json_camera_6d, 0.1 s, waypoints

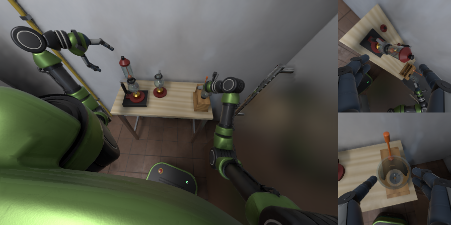R 251 -151 743, 14 -8 99, 98 15 -12, 76, tips 0 -47 146, 12 46 147, -12 46 147. L -328 -271 566, 37 8 92, 67 -71 -21, 108, tips 0 63 145, 12 -62 147, -12 -61 147. Camera 751, 0 -52 -85
{"right": {"position": [0.251, -0.151, 0.743], "rotation": [0.140, -0.985, -0.103, 0.981, 0.152, -0.124], "gripper": 0.076, "thumb": [0.000, -0.047, 0.146], "index": [0.012, 0.046, 0.147], "middle": [-0.012, 0.046, 0.147]}, "left": {"position": [-0.328, -0.271, 0.566], "rotation": [-0.640, -0.700, 0.317, 0.672, -0.709, -0.212], "gripper": 0.108, "thumb": [0.000, 0.063, 0.145], "index": [0.012, -0.062, 0.147], "middle": [-0.012, -0.061, 0.147]}}

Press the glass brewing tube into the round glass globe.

{"right": {"position": [0.253, -0.152, 0.757], "rotation": [0.139, -0.984, -0.108, 0.981, 0.152, -0.124], "gripper": 0.076, "thumb": [0.000, -0.048, 0.146], "index": [0.012, 0.046, 0.147], "middle": [-0.012, 0.046, 0.147]}, "left": {"position": [-0.329, -0.271, 0.566], "rotation": [-0.640, -0.700, 0.317, 0.672, -0.709, -0.212], "gripper": 0.108, "thumb": [0.000, 0.063, 0.145], "index": [0.012, -0.062, 0.147], "middle": [-0.012, -0.062, 0.147]}}
